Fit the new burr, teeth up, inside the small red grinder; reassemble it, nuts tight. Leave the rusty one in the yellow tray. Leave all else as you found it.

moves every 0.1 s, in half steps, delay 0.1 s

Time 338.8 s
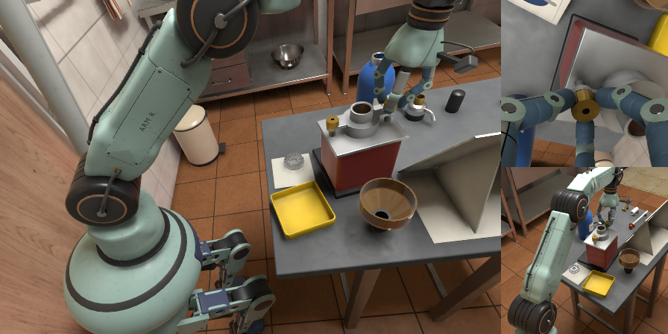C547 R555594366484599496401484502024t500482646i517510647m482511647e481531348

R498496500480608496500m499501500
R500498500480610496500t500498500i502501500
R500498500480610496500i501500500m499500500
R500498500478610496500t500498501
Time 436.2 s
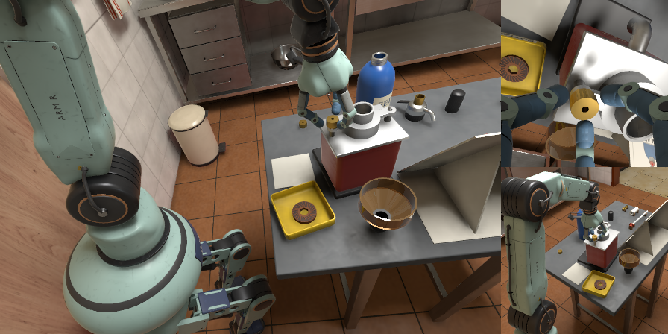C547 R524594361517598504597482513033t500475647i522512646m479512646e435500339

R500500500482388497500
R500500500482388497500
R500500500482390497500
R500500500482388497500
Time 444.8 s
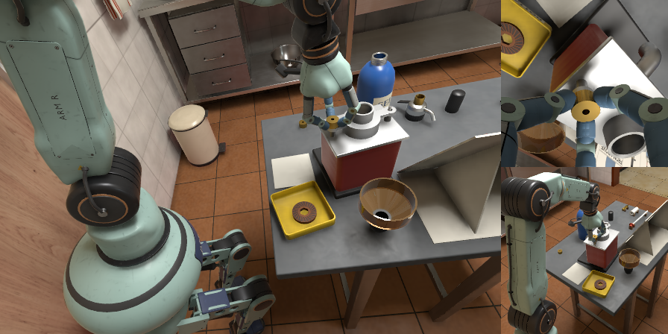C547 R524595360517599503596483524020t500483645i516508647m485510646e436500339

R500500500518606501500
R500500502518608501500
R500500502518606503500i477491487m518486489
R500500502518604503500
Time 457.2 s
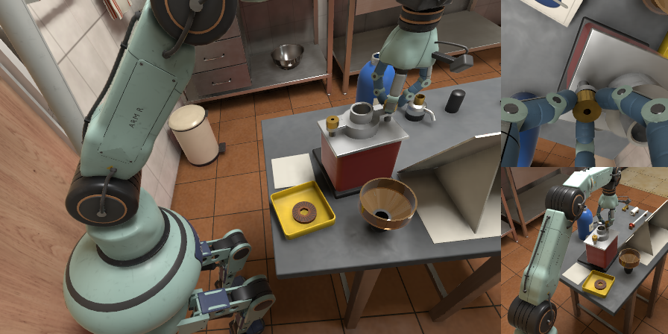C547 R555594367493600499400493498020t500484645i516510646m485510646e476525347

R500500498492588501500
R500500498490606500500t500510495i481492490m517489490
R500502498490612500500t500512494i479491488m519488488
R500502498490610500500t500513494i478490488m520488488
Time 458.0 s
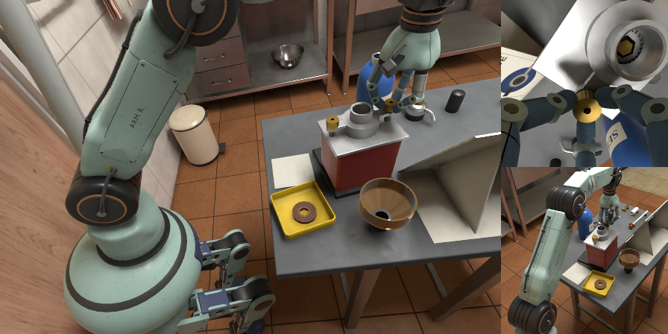C547 R555594366492600498490501599019t500484646i517509646m485510646e476525347

R498500500488610500500
R498502500488610500500i477492487m519488489
R498502500488610500500
R498500502488612500500
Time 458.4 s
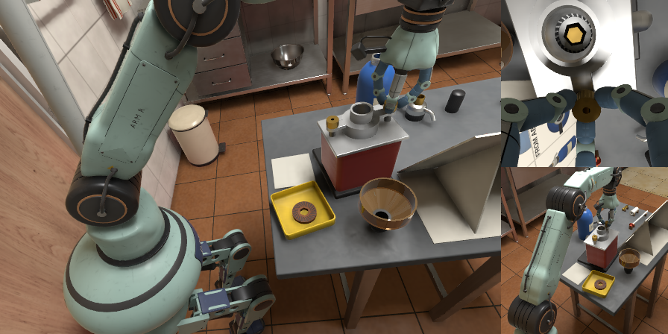C547 R555595366491600498567508574019t500484646i517509646m485510646e477526347

R498500502488612500500
R498502502488610500500
R498502502488612500500
R500500502486610499500
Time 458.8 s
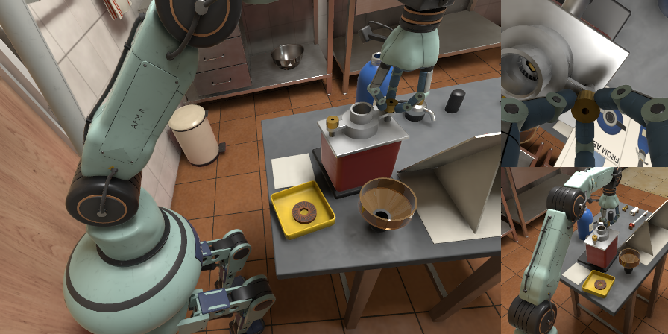C547 R554595366490599498599510499019t500483646i516509645m484509646e477526347

R500500502486612499500
R500502502486610499500i479492489
R500502502486608499500
R500502502486610499500
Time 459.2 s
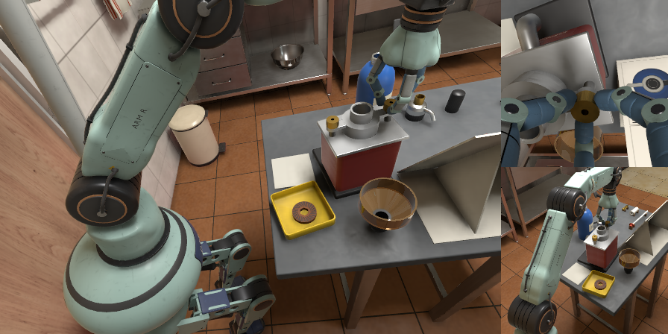C547 R554595367489599498565506424019t500484646i515510645m484509647e478527348

R500502502486610499500
R502502502486610499500i481491490m522489487
R502502500484610499500
R502502500484610499500
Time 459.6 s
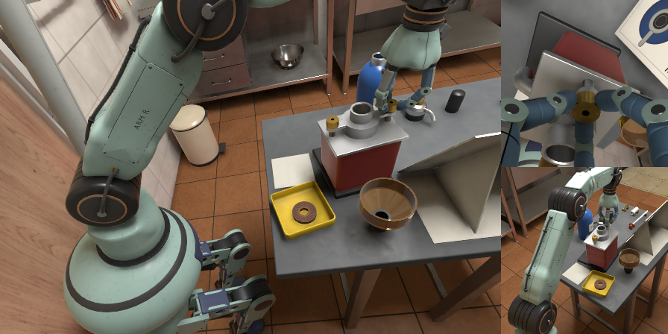C547 R555595367488599498498498400019t500484646i515510645m483509647e478528348

R502502500484610499500
R502502500484610499500
R502502500484604499500m523488486
R500502500490562500500
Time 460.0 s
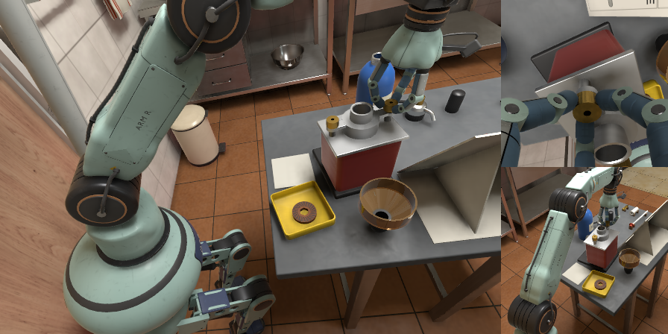C547 R555595367487599498419488443019t500485645i516511646m484510647e480529348

hold
R500502500500504500500
R500502500500500500500
Rt500508496i484492492m517490490
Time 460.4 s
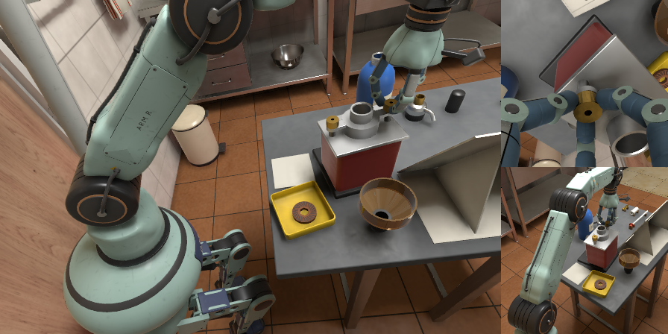C547 R555595367487599498409487460019t500485645i516511646m484511647e480529348

Rt500503499i494497498m506496497
Rt500499500i501500500m499501500
R500502500500494500500t500497500i503502500m497502500
R500502500502484500500t500495500i504502500m496502500
R500498500508446503500
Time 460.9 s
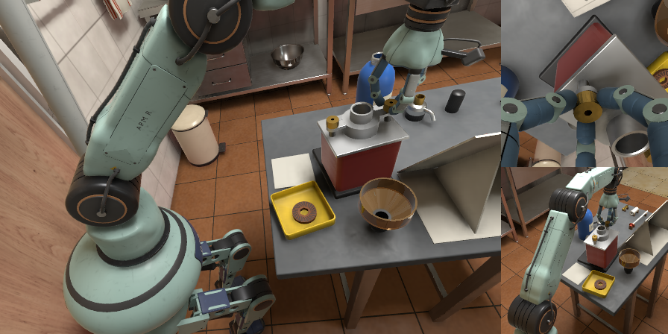C547 R555595367487599497411487457024t500483645i518512646m482512647e480529348

R500494500513408504500t500497500i501501500m497501500
R500496500518390503500t500497501
R500496500518386503500t500497501i500499500m499499499
R500498498518386503500
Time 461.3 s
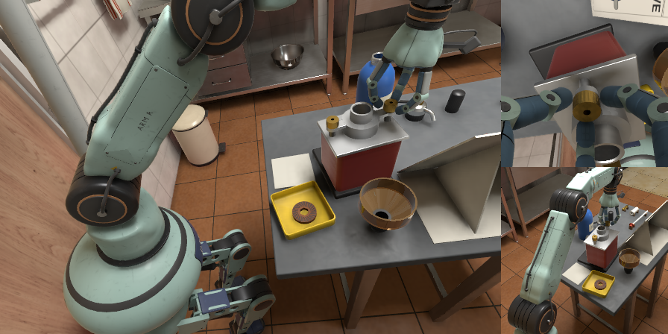C547 R555594367486599498458492409031t500478646i520513647m479513647e480529348

R500500500518386503500i501499500
R500500500518386503500t500499500
R500498500517388505500
R500500500517386505500
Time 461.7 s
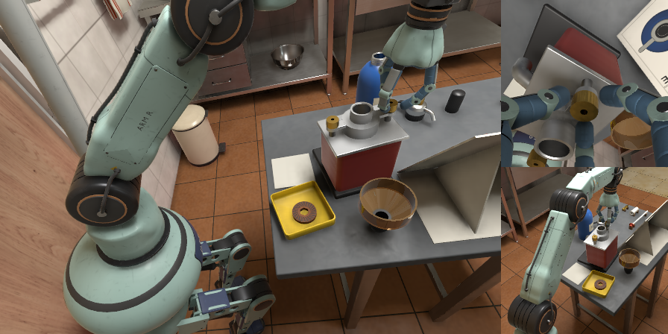C547 R555594367486599497542503409032t500476646i521512647m479512646e480530348

R500502500518388503500
R498500500520388504500
R498500498519388506500
R500500498517388505500
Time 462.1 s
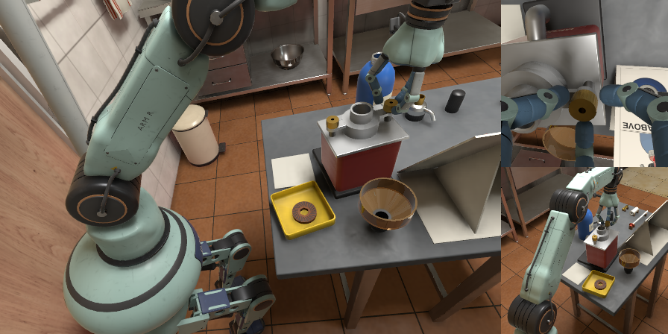C547 R555594367485599498595514472032t500476646i521512647m479512646e480530348

R500500500518386503500
R500500500520386504500
R500500500519386506500
R500500500519388506500
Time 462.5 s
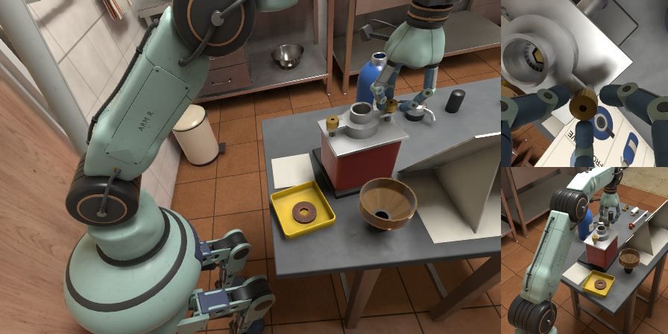C547 R555594366485599497582514556032t500476646i521512647m479512646e481530348

R500500500520388504500
R500500500520388504500
R500500500520386504500
R500500500520388504500
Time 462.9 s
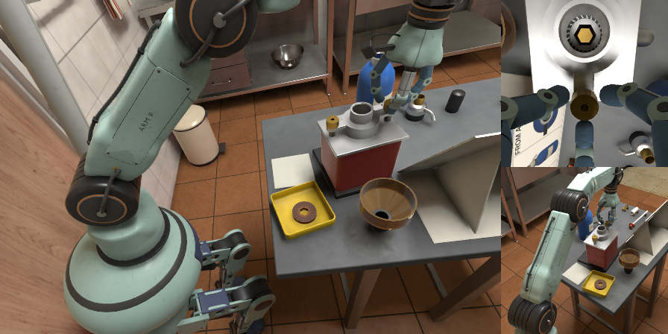C547 R555594366484599497511505599032t500476646i521512647m479512646e481531348

R500502500520390504500
R500504500520386504500
R500504500520396504500
R500502500512434502500
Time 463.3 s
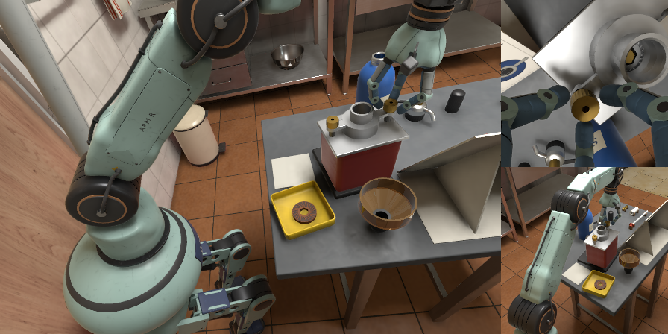C547 R555594366484599497441493580032t500476646i521512647m479512646e481531348

R500500500504476501500
hold
hold
Rt500504500i496498500m504498500
R500500500500502500500
